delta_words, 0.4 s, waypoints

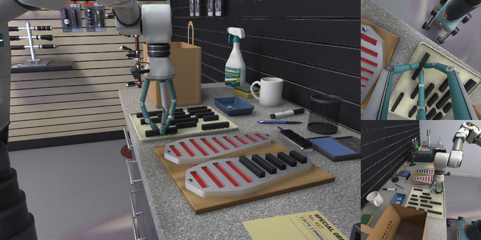R -58 302 792, 0 100 0, -29 0 96, 13, tips 0 -12 199, 10 8 200, -11 8 199. Base. Camera 323, 0 33 94, 100 1 0

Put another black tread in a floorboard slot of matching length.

R up 19 near 1 cw 1 close 13t500516494i494490496m507490496
